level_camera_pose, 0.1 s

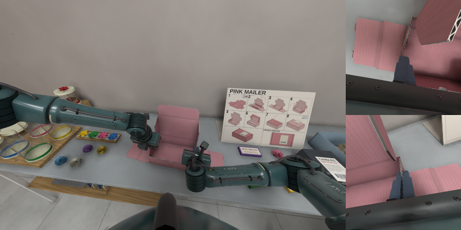R 114 480 344, 21 47 85, 97 0 -24, 2. L -102 454 342, 8 95 31, 97 0 -24, 0. Base. Camera 527, 0 61 79, 100 0 0
R529620336521547585597500476002 L475613336508595531597500476000 B500500500

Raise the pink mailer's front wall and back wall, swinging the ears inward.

R528621336521546586597501476000 L472610335507595530597501475000
